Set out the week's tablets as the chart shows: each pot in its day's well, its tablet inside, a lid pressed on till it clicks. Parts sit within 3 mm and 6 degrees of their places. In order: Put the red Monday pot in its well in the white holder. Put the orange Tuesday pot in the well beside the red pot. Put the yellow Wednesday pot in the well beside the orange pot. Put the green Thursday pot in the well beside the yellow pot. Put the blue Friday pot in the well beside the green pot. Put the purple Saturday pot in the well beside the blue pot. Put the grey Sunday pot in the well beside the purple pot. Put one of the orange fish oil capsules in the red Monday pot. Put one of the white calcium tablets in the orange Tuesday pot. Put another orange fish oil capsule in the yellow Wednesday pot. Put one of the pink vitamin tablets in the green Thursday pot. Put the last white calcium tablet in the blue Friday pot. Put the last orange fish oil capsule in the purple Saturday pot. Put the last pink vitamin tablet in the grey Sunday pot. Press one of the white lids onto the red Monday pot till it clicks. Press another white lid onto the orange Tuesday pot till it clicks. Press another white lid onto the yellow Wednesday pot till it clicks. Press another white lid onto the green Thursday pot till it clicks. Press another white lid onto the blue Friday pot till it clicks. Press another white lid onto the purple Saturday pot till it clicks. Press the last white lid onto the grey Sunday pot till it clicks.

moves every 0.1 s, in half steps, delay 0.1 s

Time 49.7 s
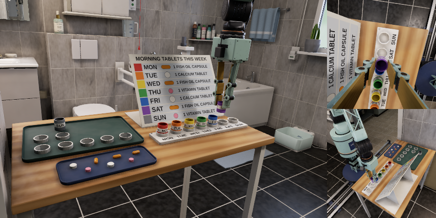C517 R566564483498600499550500414034e572387413

R505534506
R497516500
hold
R500502500
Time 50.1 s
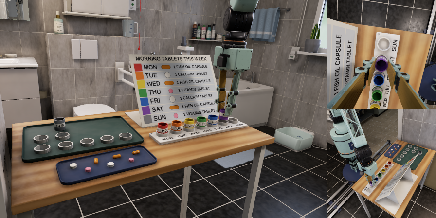C517 R567570484500600500550500414034e571389416

hold
hold
hold
R500508500
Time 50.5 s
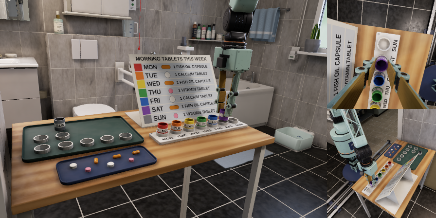C517 R567570484500600500550500414034e571390416

R500516500
R500520500
R500518500
R498514501
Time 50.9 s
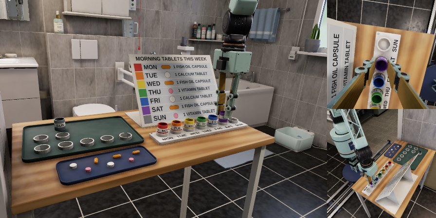C517 R567574484500600500550500414034e571392418

R500508500
R500502500
hold
hold
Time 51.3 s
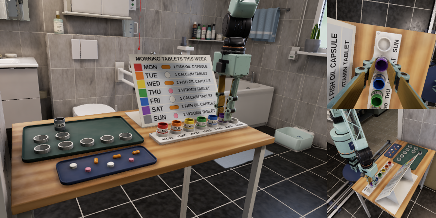C517 R567575484500600500550500414034e571393418

R500500500500500500516
hold
hold
hold
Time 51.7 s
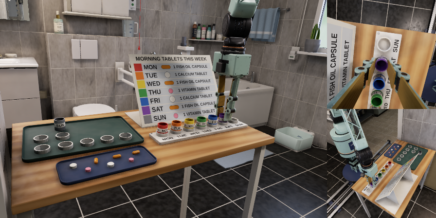C517 R567575484500600500550500414047e571393418

hold
hold
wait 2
R500480500
R495462497
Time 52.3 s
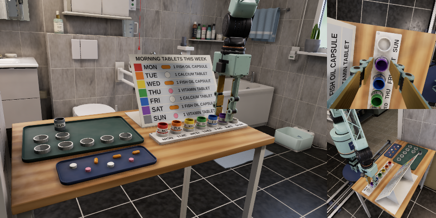C517 R567574484500600500550500414050e571392417

R468454483
R436462470
R410476460
R402486456
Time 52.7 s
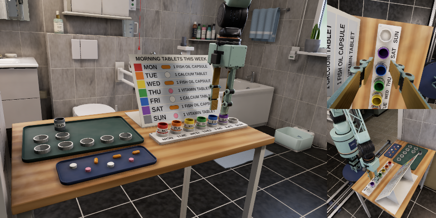C517 R555565479500600501550501413050e564384411

R398498457
R397496460
R397498460
R396502461
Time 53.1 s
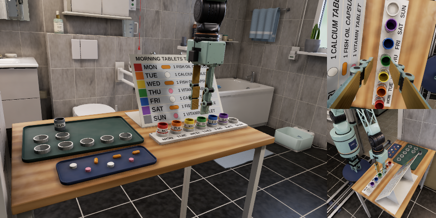C517 R534565470501600501550500413050e550382405

R395502464
R394500466
R394500468
R392500470
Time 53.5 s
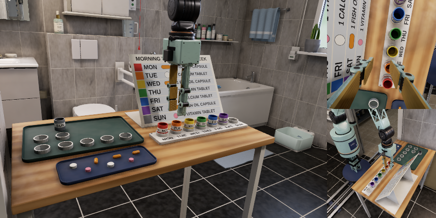C517 R511565463501600501550500413050e535382401

R392502472
R392500475
R391500478
R391500478
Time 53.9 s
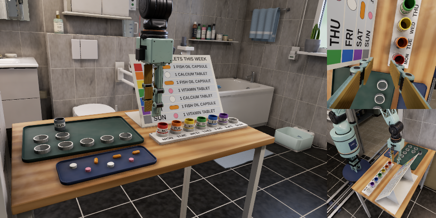C517 R488565457502600500550500413050e521385396

R390500479
R391500484
R390502487
R390500487
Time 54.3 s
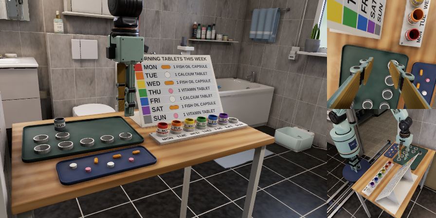C517 R465565454502600500550499413050e508389392

R389500488
R390500489
R390502495
R391504497
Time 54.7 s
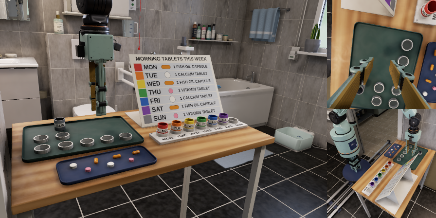C517 R442565451502600500550499413050e495396389

R391504499
R395506498
R408508501
R426514501
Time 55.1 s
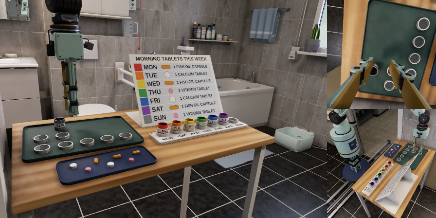C517 R420566451502600499550499414050e483405387

R453516503
R476518502
hold
hold
